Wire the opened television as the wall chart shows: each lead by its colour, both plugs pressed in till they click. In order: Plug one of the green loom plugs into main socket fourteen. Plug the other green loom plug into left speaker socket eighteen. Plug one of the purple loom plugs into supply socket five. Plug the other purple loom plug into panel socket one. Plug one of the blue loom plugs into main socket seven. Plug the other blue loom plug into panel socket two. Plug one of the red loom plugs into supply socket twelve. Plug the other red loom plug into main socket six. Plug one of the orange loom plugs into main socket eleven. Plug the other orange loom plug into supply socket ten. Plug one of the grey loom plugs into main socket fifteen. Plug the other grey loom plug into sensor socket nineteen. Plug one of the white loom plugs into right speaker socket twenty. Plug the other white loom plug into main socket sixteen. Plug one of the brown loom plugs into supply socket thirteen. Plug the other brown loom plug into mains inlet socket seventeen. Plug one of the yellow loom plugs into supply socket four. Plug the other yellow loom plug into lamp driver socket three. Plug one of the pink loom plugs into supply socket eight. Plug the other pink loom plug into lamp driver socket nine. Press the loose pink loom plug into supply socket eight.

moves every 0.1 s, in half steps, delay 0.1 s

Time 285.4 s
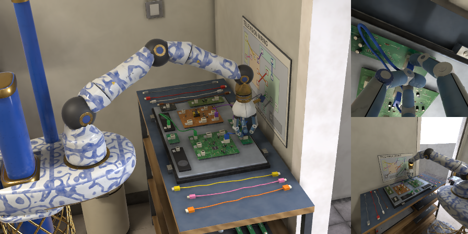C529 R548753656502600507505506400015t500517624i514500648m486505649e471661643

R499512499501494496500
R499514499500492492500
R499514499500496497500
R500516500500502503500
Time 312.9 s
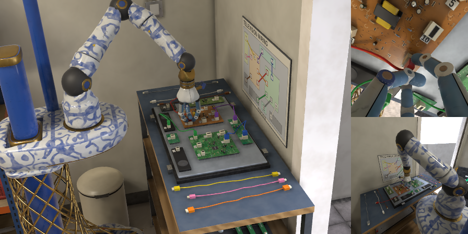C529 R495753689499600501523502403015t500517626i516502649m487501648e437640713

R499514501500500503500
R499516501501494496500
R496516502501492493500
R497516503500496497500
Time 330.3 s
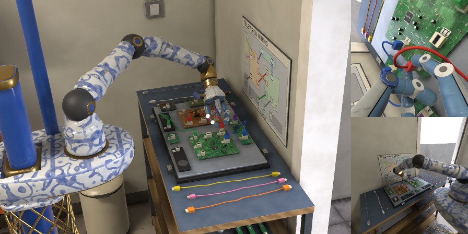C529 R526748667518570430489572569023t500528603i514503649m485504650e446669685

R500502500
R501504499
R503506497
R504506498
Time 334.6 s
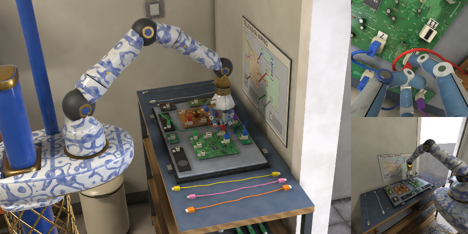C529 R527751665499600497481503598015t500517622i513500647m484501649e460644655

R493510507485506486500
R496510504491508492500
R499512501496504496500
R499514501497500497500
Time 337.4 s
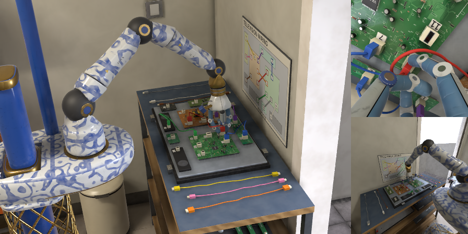C529 R526754666506599489482512598019t500523616i512499647m484501649e457645660

R500506500i508505499m492505499
Rt500507485
Ri508505499m492505499
Ri509508500m493507500
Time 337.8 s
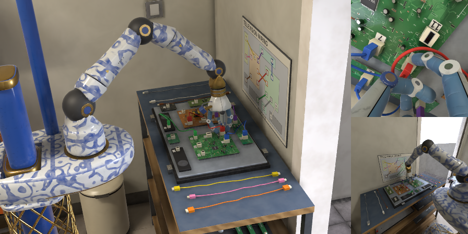C529 R526755666506599489482512598030t500528605i519503646m478504648e457646660

Ri507509501m497507500
Ri504508501m500506499
Ri501505501m502504499
Ri499503500
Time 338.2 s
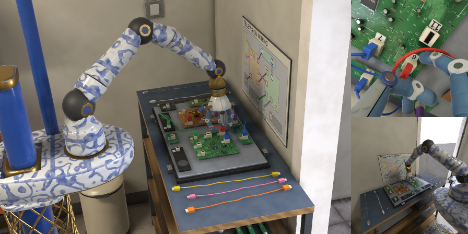C529 R526755666506599489482512598040t500528603i525512646m474512647e457646660

Rm501502500
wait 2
Rt500492517
Rt500486525
Rt500486524
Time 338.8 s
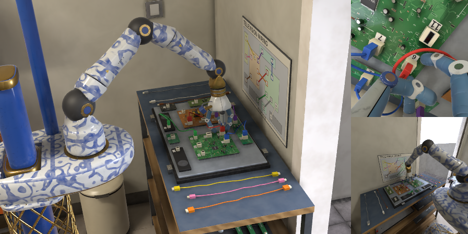C529 R526755666506599489482512598039t500527605i524514646m476514647e457646660

Rt500490515
Rt500493509
Rt500492507
Rt500491504
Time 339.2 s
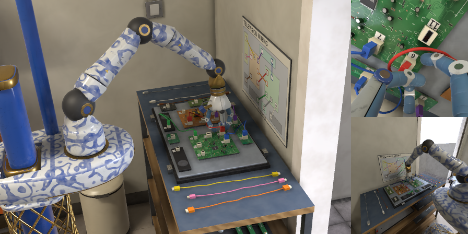C529 R526754667506599489482512598032t500517626i524514646m476514647e457645660

Rt500488504
hold
Rt500489504
Rt500489504
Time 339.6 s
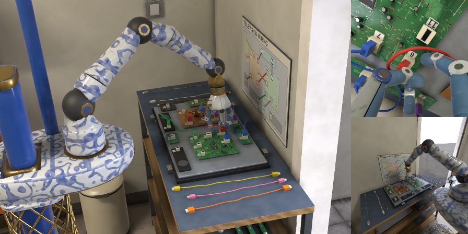C529 R526754667506599489482512598030t500514624i524514646m476514647e457645660

Rt500491503
Rt500494500
Rt500499497
R501510493500504500500t500504494
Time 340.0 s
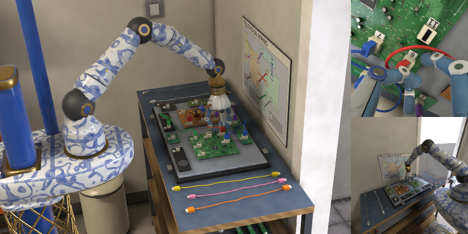C529 R526754667506599489482512598028t500510620i524514646m476514647e457645660

R500510497t500510492
R499510499t500512493
Rt500512498
R500506500501498499500t500505506
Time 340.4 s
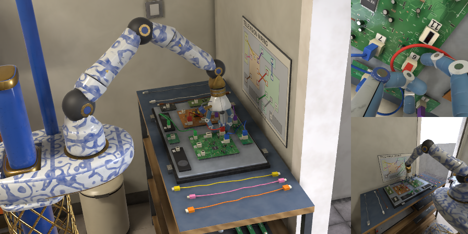C529 R526755666506599488484513598033t500518611i524514646m476514647e457646660

R500506500501494499500t500496512
Rt500491513
R500506500t500490512
R500508500499504504500t500485514
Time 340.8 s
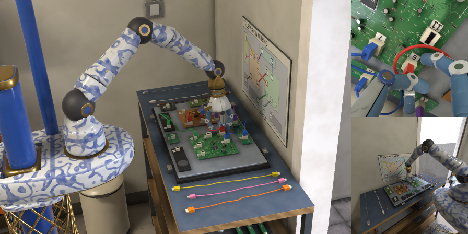C529 R526755666507599489481512597035t500521618i524514646m476514647e457645660

R500510500499506507500t500483514e507518510
R500512497t500482514e506514508
R500514494t500482514
R501516493500498497500t500485513
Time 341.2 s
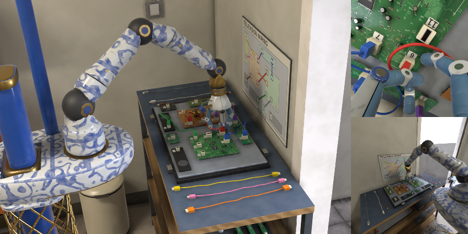C529 R526754667505599488483512598029t500512626i524514646m476514647e457646661

R500522492500496497500t500492506
Rt500497498
R502526491502500504500t500498498
R501524493502502504500t500499497
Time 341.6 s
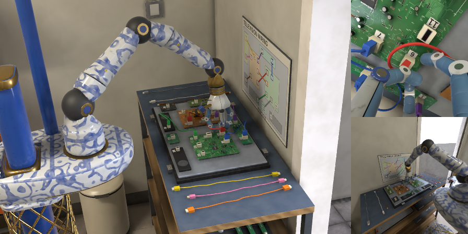C529 R526754666507599488482513597030t500513621i524514646m476514647e457646661

R500520497t500500496
R500516497t500501496
Rt500501498
R500510500t500500503
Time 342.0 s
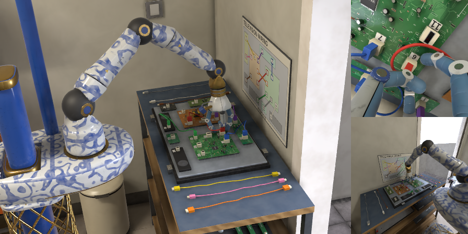C529 R526755666506599489482512598031t500515613i524514646m476514647e457646661

Rt500498508
Rt500496513
Rt500493517
Rt500507497
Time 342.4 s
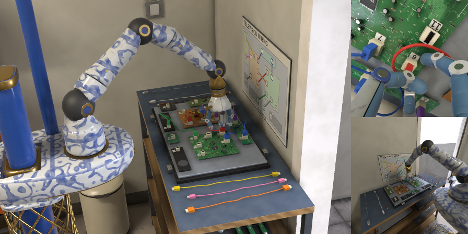C529 R526755666506599489482512598032t500517615i524514646m476514647e457646661

Rt500514479
Rt500515479
Rt500512478
Rt500502493i501502501m499501499
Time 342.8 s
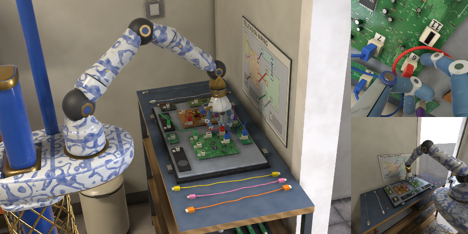C529 R526756666505599489482512598040t500529603i524513646m476514647e458646661

Rt500497499i502503502
Rt500495504i502505503m498502499
Rt500496503i503506503m499501500
Ri504507504m500500501
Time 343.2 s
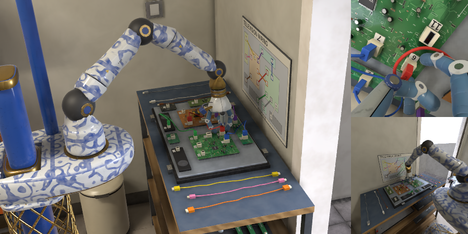C529 R526756666505599489482512598041t500529598i524513646m475515646e458646660

Rt500499501i505508503
Ri506509503
Rt500500501
Rt500500502i507509502
R497508503t500501502i508509501
R496504507t500501502
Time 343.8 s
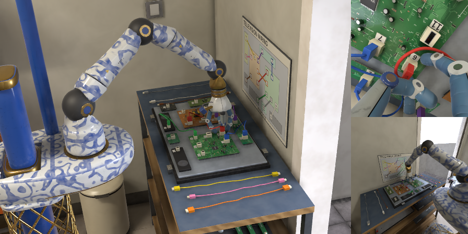C529 R526755666505599489482512598040t500528600i524514647m475515647e458646660

R495494514t500501502i508509501
R495478523i506506501
R494458527i499498499
R493432529i495493499
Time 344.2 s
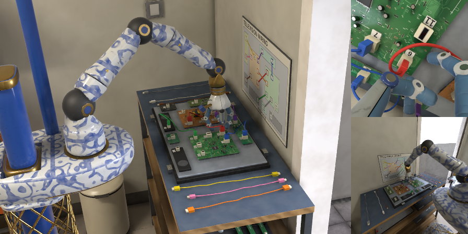C529 R526752670505599489482512598048t500529603i531522648m475515647e455644661

R495412523500502500500i494493499
R502400504501508496500i495495500
R510402480505516491500i497497500
R523416451511530485500e473456470
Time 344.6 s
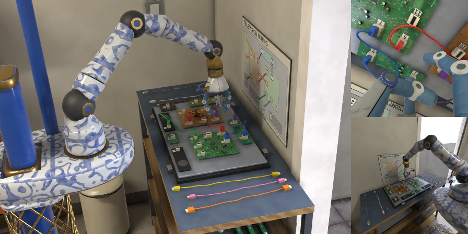C529 R526732672508599490487511598042t500529603i526515647m475515647e449635657

R536438425515542478500
R545462406519550474500
R552482390523556472500
R554498382527556473500
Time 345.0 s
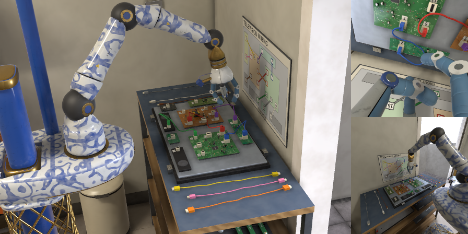C529 R533721658520598496516500599041t500529603i525514647m475515647e446629651

R556508380530552473500
R557510379533552473500e527496438
R557510379536552476500
R556512383536550479500
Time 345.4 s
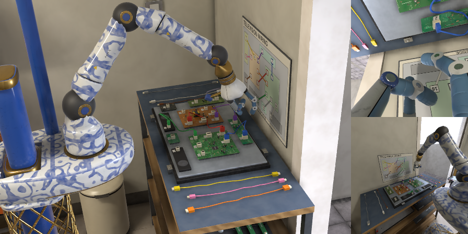C529 R546721632539592506552473581041t500529603i525514647m475515647e450626638

R556514383537546480500
R549522396536538481500
R542532413530532485500
R534544431522524488500e536534440
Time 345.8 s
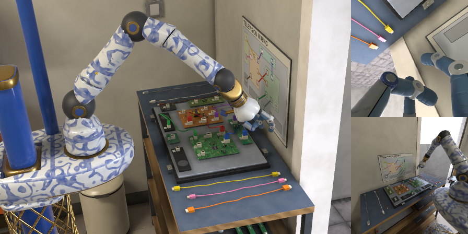C529 R560725605556582514570444544041t500529603i525514647m475515647e460631616

R526554445515514492500
R524560457511510494500
R521564462510508495500
R520564464510506495500
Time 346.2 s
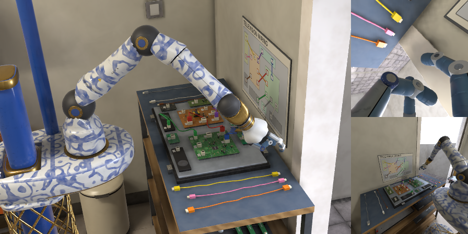C529 R565736594561578515572438530041t500529603i525514647m475515647e466638609

R518562465510506495500
R516558468510506495500
R514550475507506495500
R511534483
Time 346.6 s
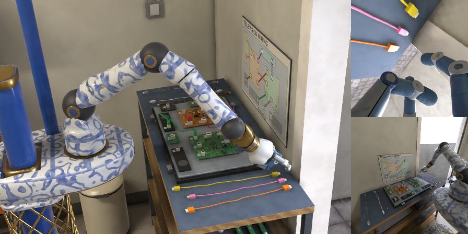C529 R569750585564575517572434520041t500529603i525514647m475515647e473650597

R507518490503502497500
R501508496
hold
hold
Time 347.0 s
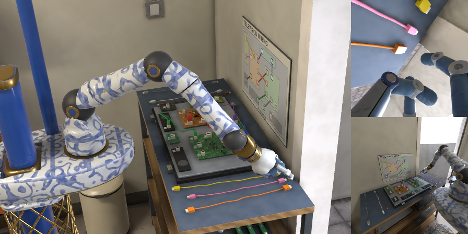C529 R571754583565574517571432518041t500529603i525514647m475515647e474653595

R501500501
R501502501
R500510500
R501522499500500503500
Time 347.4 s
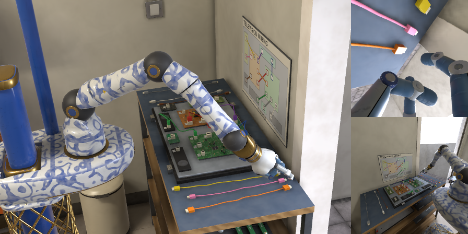C529 R571754583566573517571432518041t500529603i525514647m475515647e474653595

R501534499
R503542500499500501500
R501538499
R500530497
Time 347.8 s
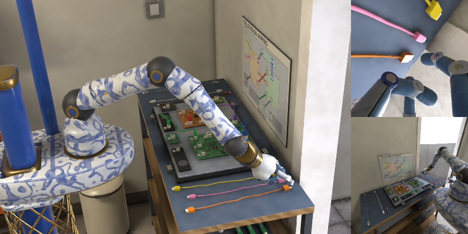C529 R571761583564575517572433518041t500529603i525514647m475515647e476658594

R499518499e507514504
R499510501e506508508
Re503504503
R500500500
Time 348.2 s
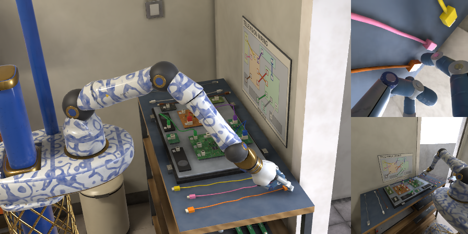C529 R571766583564575517572433518041t500529603i525514647m475515647e478661595

hold
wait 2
R500500500i498499500
Ri492496502m508495502
hold
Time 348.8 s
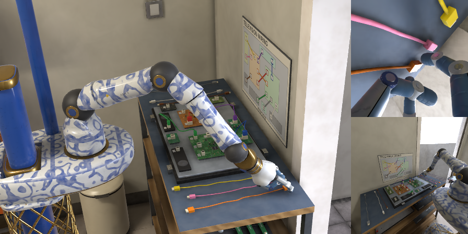C529 R571766583564575517572433518041t500529603i524514647m475515647e478661595

Ri492495501m508495501
Ri489493498m512493498
Ri490494498
Ri487492496m510494497
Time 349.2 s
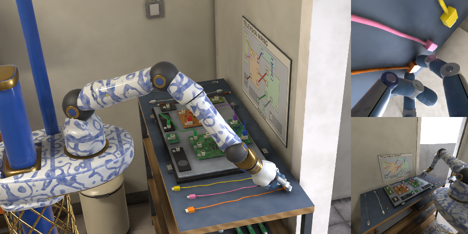C529 R571766583564575517572433518029t500529603i516510649m484509649e478661595

Ri486492495m514492495
Ri486492494
Ri487493494m515494494
Rm514495494
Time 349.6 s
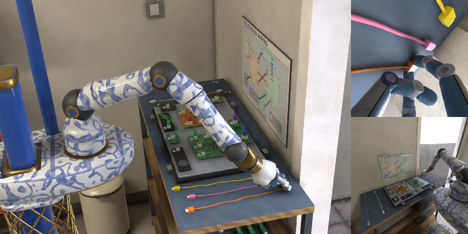C529 R571765583565574517572433518025t500529603i515507650m485507650e478661595

Ri486494494
hold
R499502499
R499490499
R499476499
R499466501
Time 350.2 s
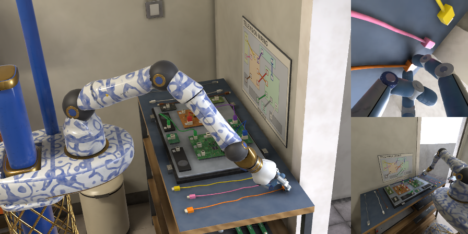C529 R571764583564575517572433518023t500529603i515504649m486504649e478660595

R499466501
R500480500
hold
hold
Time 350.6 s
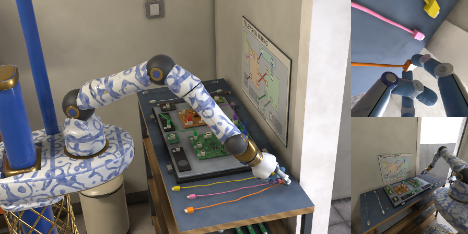C529 R571758583564575517572433518023t500529603i515503649m485504649e476656596

hold
R497496500
R493488499
R486478495500500503500
R481468494
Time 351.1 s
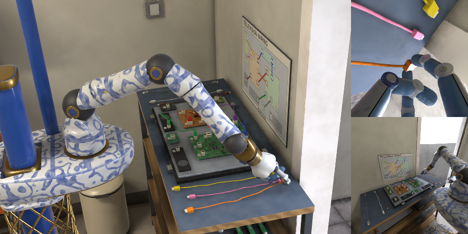C529 R570757583564575517572433518023t500529603i515503649m485504649e475655596

R473458494499500504500
R466448490499500504500
R458436489497500506500
R453426486499500507500
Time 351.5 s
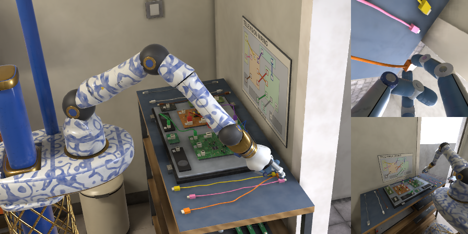C529 R563747581562577516574436519023t500529603i515503649m486504649e469643599

R446412485499500507500
R438404484498498509500
R433398482499498510500
R433392482498500511500
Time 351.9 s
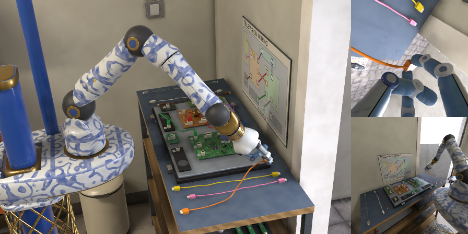C529 R551727577559580515577439520023t500529603i515503649m486504649e456628603

R430390482498500511500
R433396485498496511500
R440404486496492513500
R449412491496488516500
